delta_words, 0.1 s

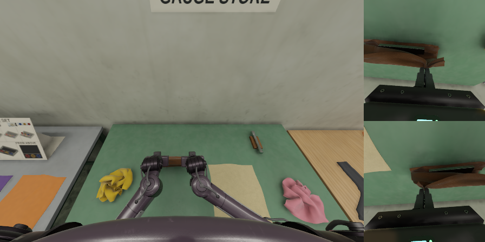R 51 664 297, -2 85 52, -100 0 -3, 2. L -123 665 297, -2 85 52, -100 0 -3, 2. Base. Head 0 49. Camera 1653, 0 75 66, 100 0 0

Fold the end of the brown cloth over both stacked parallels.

R down 10 near 25 tipnear 1 close 2 L down 10 near 22 tipnear 1 close 1 B500500500 E499499
